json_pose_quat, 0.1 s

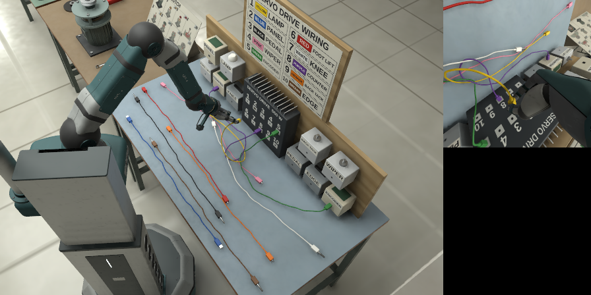R 327 -488 966, -16 -85 -51, 81 18 -55, 4, tips 15 33 124, 16 58 125, 7 45 63. Base. Camera -685 -372 2158, 59 -4 -80, -6 -100 0
{"arm": {"position": [0.327, -0.488, 0.966], "rotation": [0.167, 0.439, 0.749, -0.467], "gripper": 0.004, "thumb": [0.015, 0.033, 0.124], "index": [0.016, 0.058, 0.125], "middle": [0.007, 0.045, 0.063]}, "base": [0.000, 0.000, 0.000]}

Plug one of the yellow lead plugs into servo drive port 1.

{"arm": {"position": [0.384, -0.485, 0.956], "rotation": [0.181, 0.373, 0.780, -0.468], "gripper": 0.000, "thumb": [0.016, 0.046, 0.120], "index": [0.018, 0.044, 0.120]}}
